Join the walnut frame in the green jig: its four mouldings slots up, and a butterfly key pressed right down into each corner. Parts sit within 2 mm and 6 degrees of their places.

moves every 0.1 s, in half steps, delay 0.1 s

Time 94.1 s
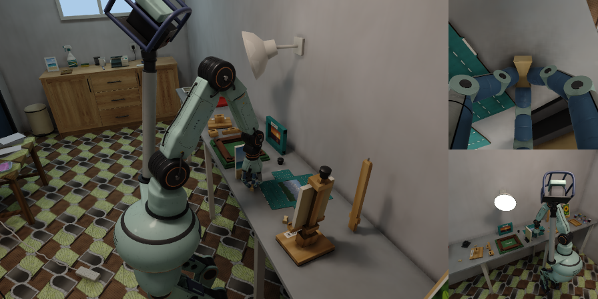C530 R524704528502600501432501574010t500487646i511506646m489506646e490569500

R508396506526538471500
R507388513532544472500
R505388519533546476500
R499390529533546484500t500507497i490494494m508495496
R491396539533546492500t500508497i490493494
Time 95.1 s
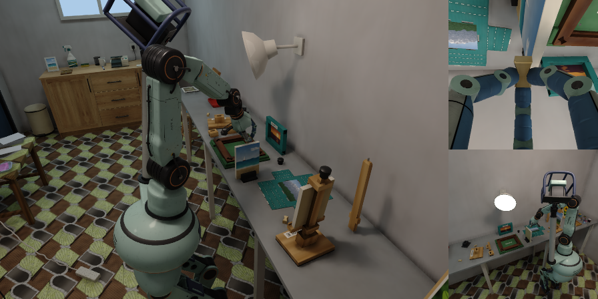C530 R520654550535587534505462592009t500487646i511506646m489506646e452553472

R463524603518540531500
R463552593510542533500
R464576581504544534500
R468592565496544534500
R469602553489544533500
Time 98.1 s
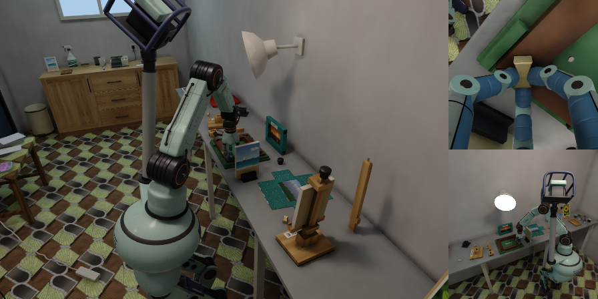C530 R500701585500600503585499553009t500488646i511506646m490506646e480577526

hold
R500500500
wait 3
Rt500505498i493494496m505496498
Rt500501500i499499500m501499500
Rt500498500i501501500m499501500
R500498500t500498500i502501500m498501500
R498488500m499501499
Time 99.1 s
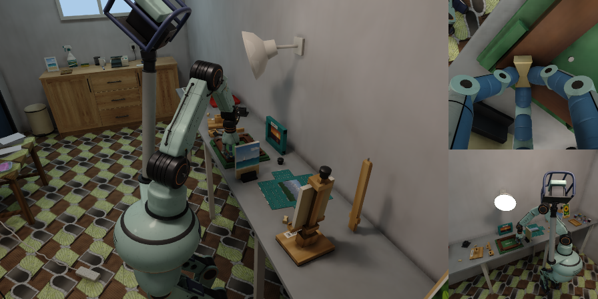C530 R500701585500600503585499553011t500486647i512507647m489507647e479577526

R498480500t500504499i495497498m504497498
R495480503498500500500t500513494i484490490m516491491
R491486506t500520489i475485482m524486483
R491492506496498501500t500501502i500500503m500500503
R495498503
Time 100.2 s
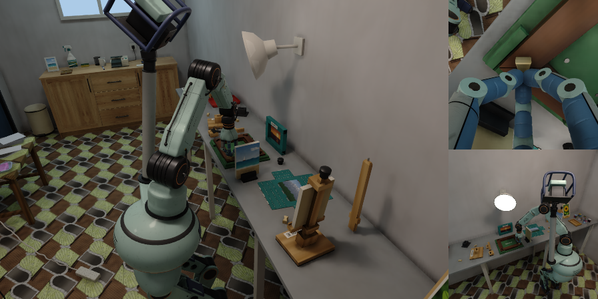C530 R498697586500600500584500554000t500493646i506503646m494504646e478576525

R500502500t500503499
R500508500
R500512500500500498500
R500516500
R498518500t500508496i490495494m509495494
R500524500t500516491i480489485m519489486
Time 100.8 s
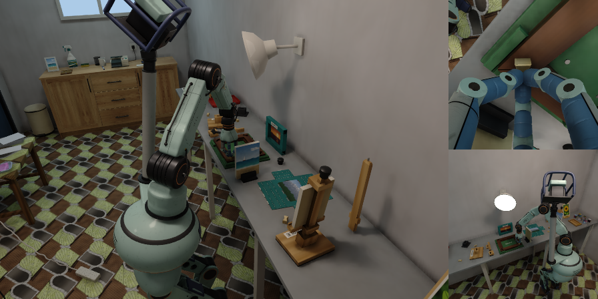C530 R498698586500600500584499554000t500492647i506503647m494503647e478577526

R500528500t500523485i471484475m528484476
R500530500i472484476
R500530498
hold
Ri473484477
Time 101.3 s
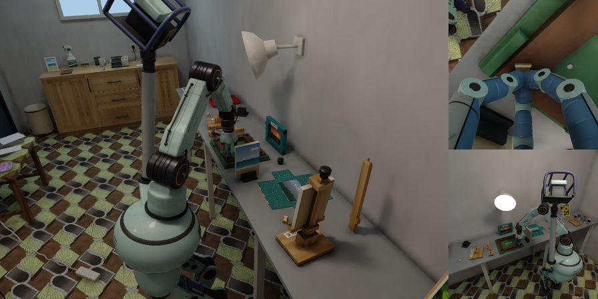C530 R498701586501600501584499554000t500494645i505503646m495503646e479578528

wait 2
R500536500
R500540500
R500542498
hold
Rm527484478
hold
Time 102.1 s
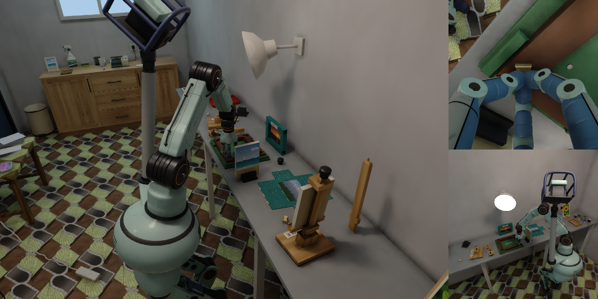C530 R498701586500600501584499554000t500494645i505503645m495503645e479578528

R500538500
R500518500
R502494500i473484478m526485478
R503466497501502498500t500513491i482489485m518489485
R509438494509504496500t500498498i498499496m502499496
R521414485522506489500t500487501i511506501m490506501
R534400478533508484500t500487501i512507501m489507501
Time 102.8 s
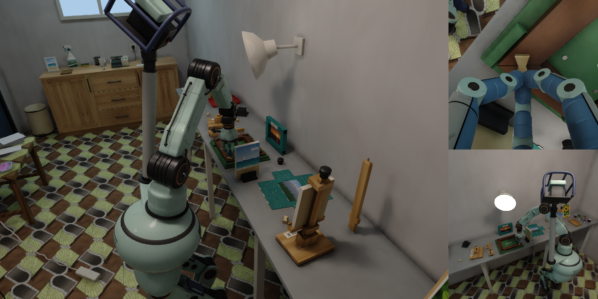C530 R499694586502600503585497553000t500493645i506503645m494503645e477574523

R542396469537514481500i510506502m490506502
R545402463537520481500
R545408454531524484500
R547414446526526488500
R547426431520532491500
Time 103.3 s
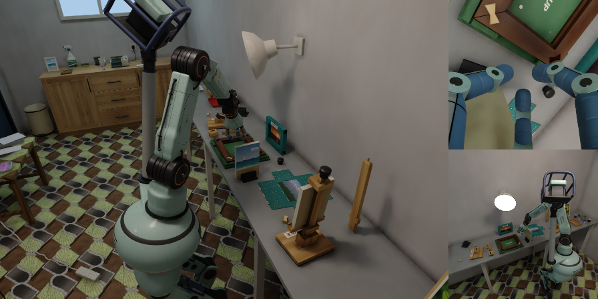C530 R511667578521592532589468534024t500480646i517510646m483510646e468558495

R550442418517536494500
R552462409514538497500
R551484403510540500500
R550506400507540502500
R548522400505540505500
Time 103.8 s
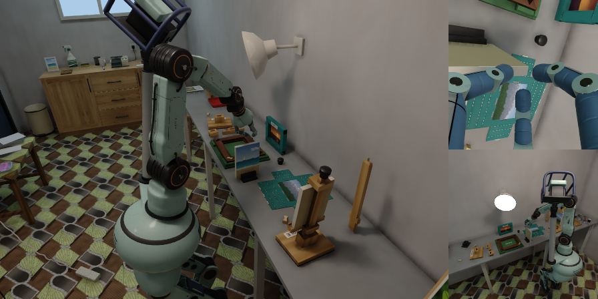C530 R525653555537585537592462497024t500480646i517510646m483510646e456553476

R546536401502540508500
R543546403498538511500
R541552406497538513500
R541556404495538515500
R539556404495536515500
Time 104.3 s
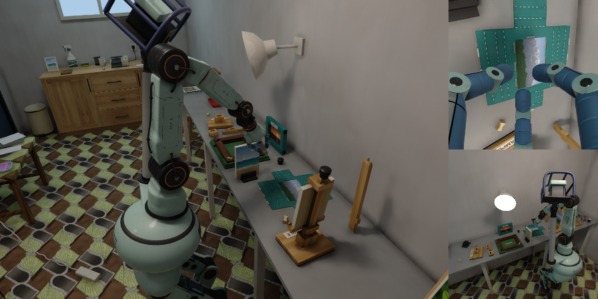C530 R537663529541588525588470463024t500480646i517510646m483510646e456553476

R537558405495536515500
R536560403495536515500
R534560403496536517500
R531560404495532522500
R528562403492530527500
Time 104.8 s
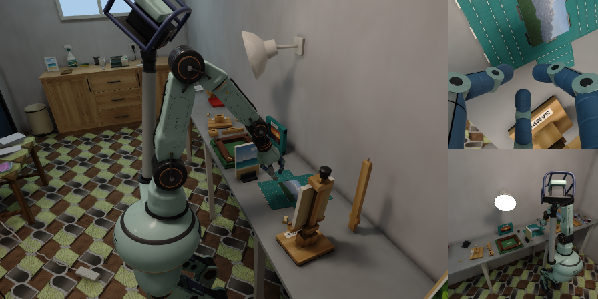C530 R546678503533594511575481436024t500480646i517510646m483510646e469556481

R526562401491528533500
R525560406494524534500
R518550420495518532500
R510536440496512526500
R505520468497506515500
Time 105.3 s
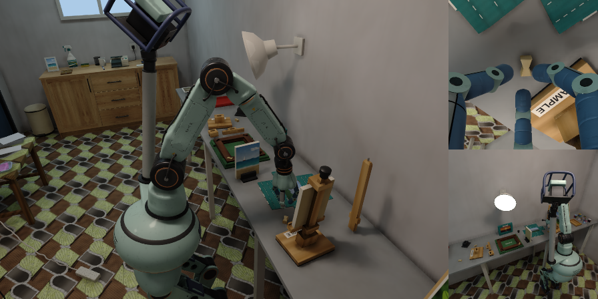C530 R552694478506600501561497421024t500480646i517510646m483510646e492566478

hold
hold
hold
R498520499500496498500
R495538497500492500500
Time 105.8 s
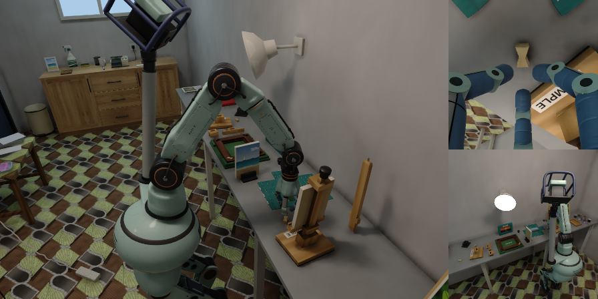C530 R553696474500600500559500419024t500480646i517510646m483510646e496569477

R497540497500494500500
R500534498
R498528500
R498526500
R500520500
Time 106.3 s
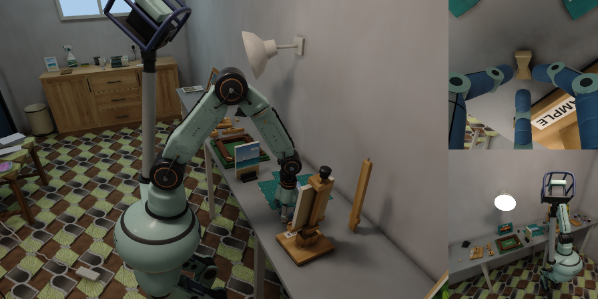C530 R552705473500600500562500422024t500480646i517510646m483510646e502573477

R500514500
hold
hold
hold
Rt500504500i496498500m504498500
hold
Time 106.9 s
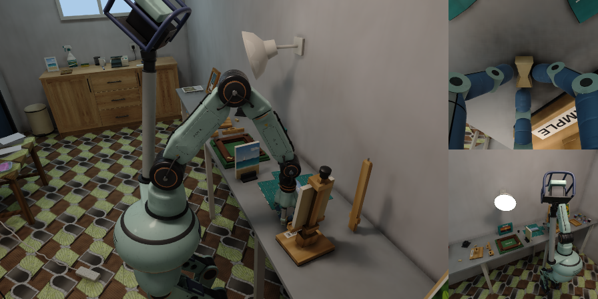C530 R552709473500600500562500422024t500480646i517510646m483510646e504574477

Rt500504500i496498500m504498500
Rt500504500i496498500m504498500
Rt500504500i496498500m504498500
Rt500504500i496497500m504497500
Rt500501500i498499499m502499499
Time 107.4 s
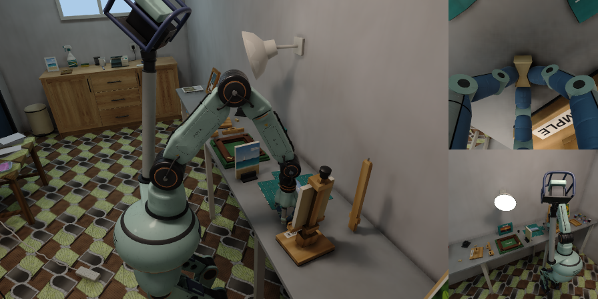C530 R552709473500600500562500421013t500486646i512507647m488507647e504574477

Rt500504498i494496496m506496496
Rt500507496i490494494m510494494
Rt500509495i488493493m512493493
hold
hold
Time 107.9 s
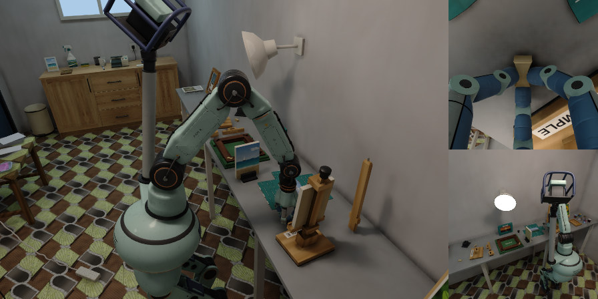C530 R552709473500600500562500421009t500487646i511506646m489506646e504574477

R502474508501500496500
R505444519500502490500
R508430543501502479500
R514426569505502470500
R519436586507504468500
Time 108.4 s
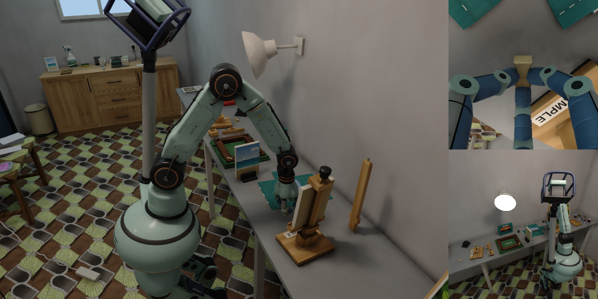C530 R554699478509600500561495421009t500487646i511506646m489506646e495568479

R519450596509502471500
R520462602511500479500
R521472606513500485500
R521480606512500491500
R520482608513500493500
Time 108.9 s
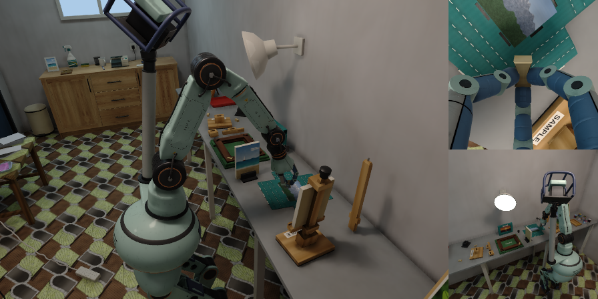C530 R559685504532594508557487419009t500487646i511506646m489506646e484562485

R518484611513500493500
R516486611513498495500
R516488611512498497500
R514492612512500497500
R511494613510498500500
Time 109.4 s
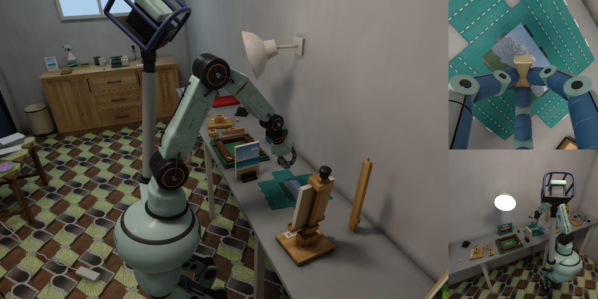C530 R564681534536591518557493418009t500487646i511506646m489506646e486565493

R506496612507496504500
R500498611504496507500
R494502611500494510500
R483512609497494513500
R471520604494496516500
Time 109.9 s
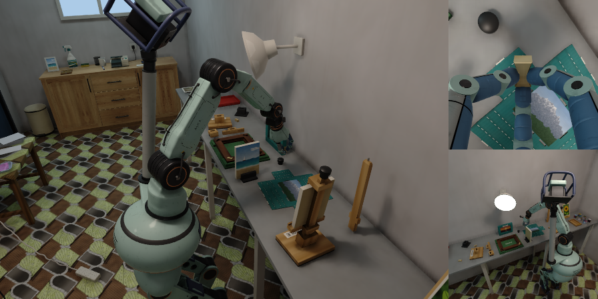C530 R565680565531592523560500420009t500487646i511506646m489506646e492572505

R457528597493500520500
R442534586489502523500
R429538573483506525500
R422538562479510526500
R431532545480510521500
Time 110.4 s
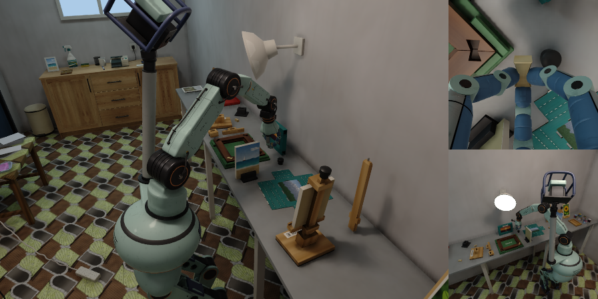C530 R551688590512598512559503419009t500487646i511506646m489506646e495586523

R445524530485508516500
R470514513492504508500
hold
R500500498500500502500
hold
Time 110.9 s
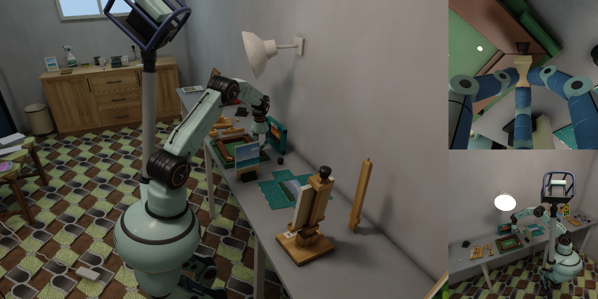C530 R539694597501600500554500416009t500487646i511506646m489506646e494594532

Ri489492493m511495494
R502502500
R503508503
R504516507500500502500
R504522507
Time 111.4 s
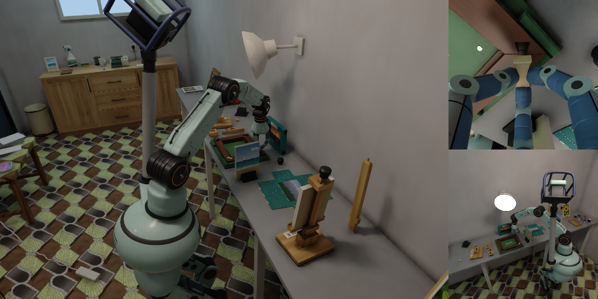C530 R539694597500600501554500416009t500487646i511506646m490506646e495594532

R503522503
R502520500
R500514500
R500512500
R500510500
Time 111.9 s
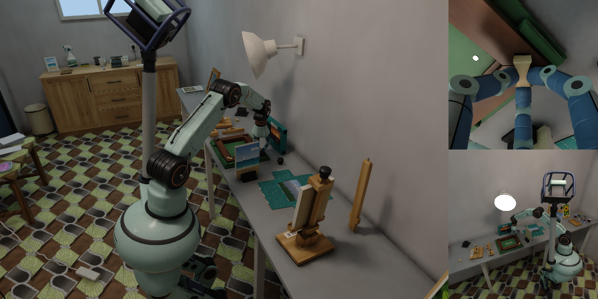C530 R539699598499600501554501416009t500487646i511506646m490506646e496598534

R500506500
hold
hold
Rt500504498i494496497m505497497
R500502500t500501500i500500501m501500500
R500500500t500498500i502501500m498501500
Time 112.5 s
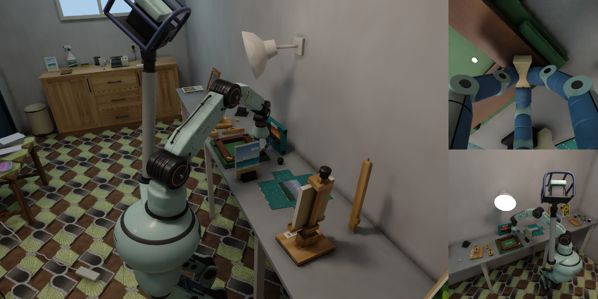C530 R539700598499600501554501416009t500487646i511506646m489506646e496598534

R500498500
R500488502
R502478501t500499500m504498500
R503480505m503498501
R504490509i501501501m503498501
R503496512498500499500m504498500
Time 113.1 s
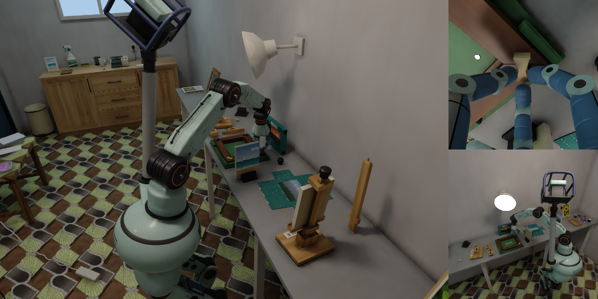C530 R540697598499600501554501416012t500484646i513507646m490506647e496597534

R502498508m505497499
Rm505497500
Rt500508497i489494494m510494494
R500502500t500504501i495497500m502499500
Rt500503501
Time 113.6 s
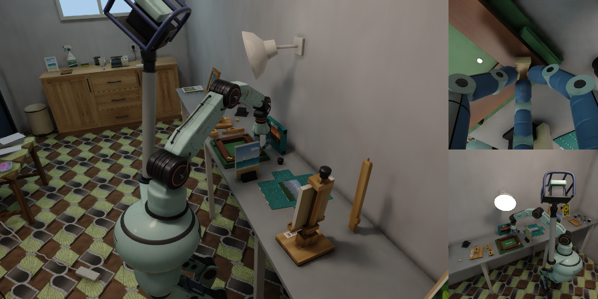C530 R540696600500600500554500416005t500486646i511506646m497502646e496599535

Rt500503501i498499501
Rt500505500i495497500
Rt500506500i494497500
R500506500t500506499i494497499
R500512500t500505498i493496496m506497497
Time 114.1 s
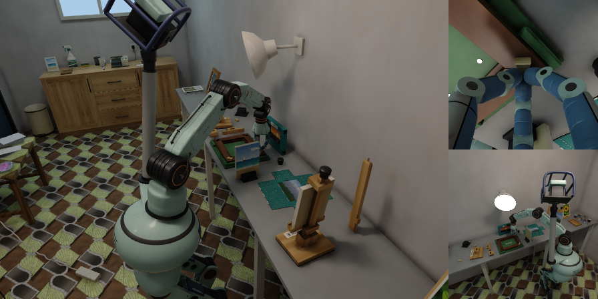C530 R540697600500600500554500416000t500491647i508504648m495503647e496599535

R500516500t500505497i492496495m506496496
R500522498
R500526500m506496497
R500528500i493497497
R500534500t500509496i489495494m511494494
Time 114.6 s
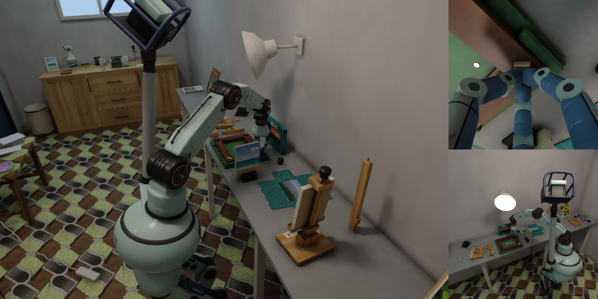C530 R540700600500600500554500416000t500492647i507503647m495503647e496601536

R498546499t500517490i479488485m521488485
R498548500t500524484i470483475m529483475
hold
Ri471484476
R498546499
R498542499
R498522499
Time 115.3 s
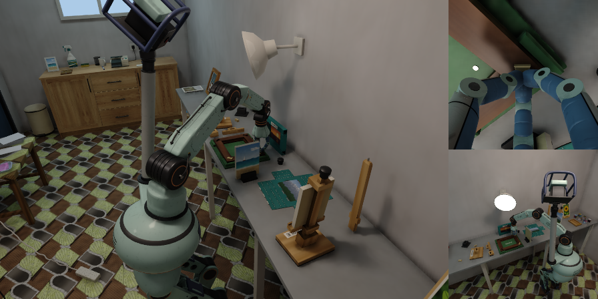C530 R541701600501600501554501416000t500494646i506503646m496503646e497601536

R498496500t500522486i472484477m528484477
R498474500502498500500t500514491i480489485m519489485
R501454504509492494500t500499498i497499496m502499496
R502458510519482483500t500488500i510507500m489506500
R504470518527472475500t500488501i511508501m488507501
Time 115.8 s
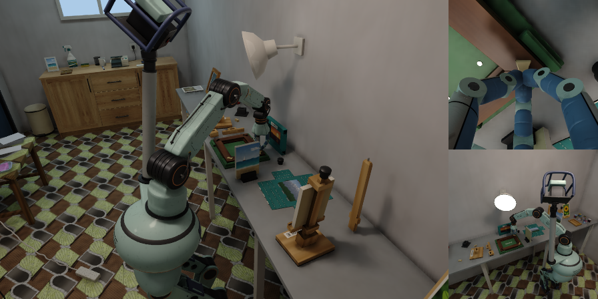C530 R540696600502600503556501417000t500492646i506502646m495503646e495597534

R502474524530464470500m489506502
R499472531529460466500i505503501
R493476532525460465500
R489480531521458466500
R490482525512464472500
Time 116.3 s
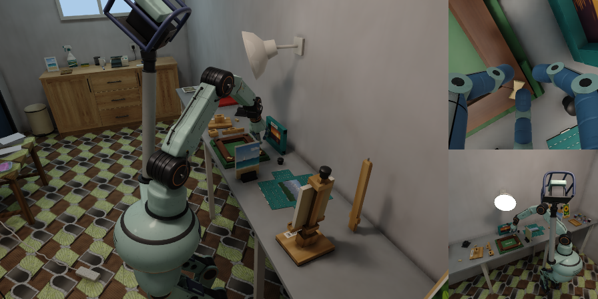C530 R541688608524592532580500440023t500480647i517510647m483510647e489583526

R492484518507472480500
R494492510504484489500
hold
hold
hold
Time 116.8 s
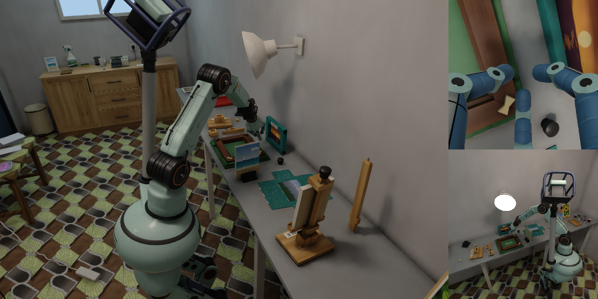C530 R539684612530585544590490458024t500480647i517510647m483510647e486580524

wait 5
B500503500
B501506500
R500502500 B502509500
B502511500
B502514500
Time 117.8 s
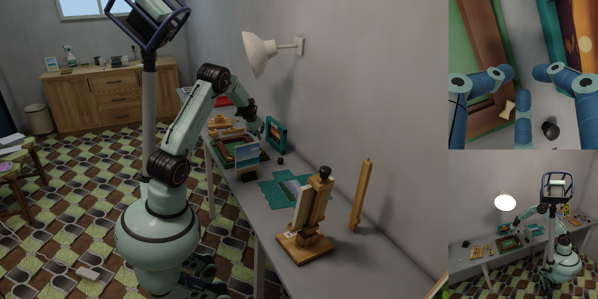C530 R539685615530585544590490458024t500480647i517510647m483510647e486580527

B502517500
B503520500
B503522500
B503524500
B504527500
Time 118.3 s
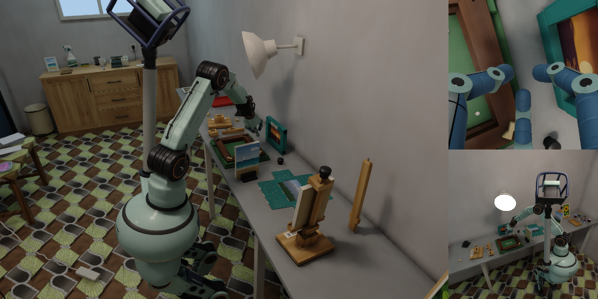C530 R537685625530585544590490458024t500480647i517510647m483510647e485580536

B504529501
B504531501
B505532500
B505534500
B505535500
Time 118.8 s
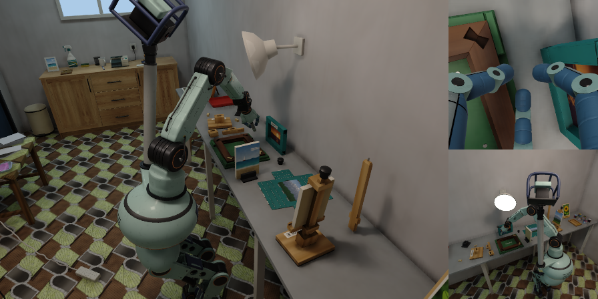C530 R534685642530585544590490458024t500480647i517510647m483510647e482580552

B505537500
B506538500
B506538500
B506539500
B505539500
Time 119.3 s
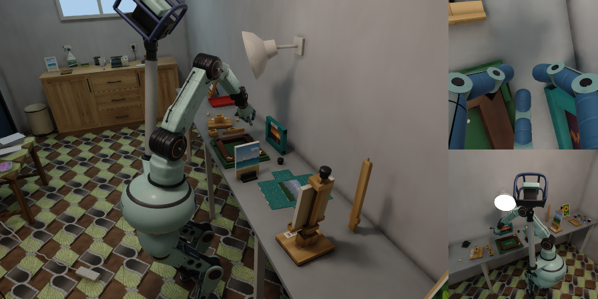C530 R531685662530585544590490458024t500480647i517510647m483510647e478580572

B505540501
B506539501
B506539500
B506538500
B505538500
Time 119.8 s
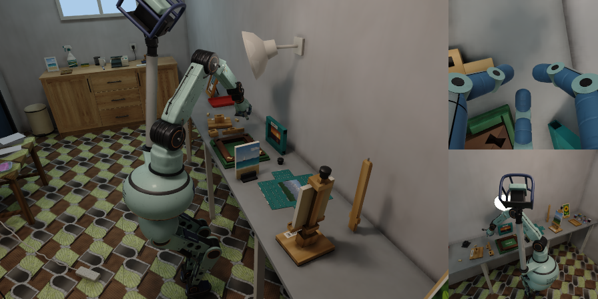C530 R527685684530585544590490458024t500480647i517510647m483510647e474580594

B505536500
B505535500
B505535500
B505533500
B505531500
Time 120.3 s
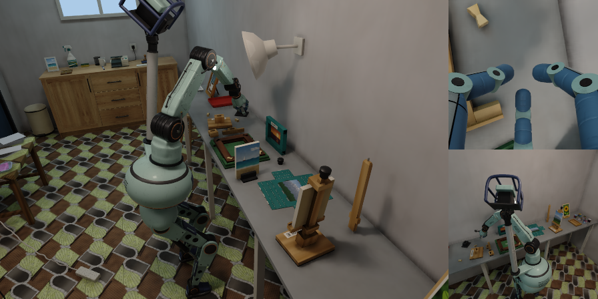C530 R523685704530585544590490458024t500480647i517510647m483510647e471580614

B504529501
B504528501
B504525500
B503523500
B503520500
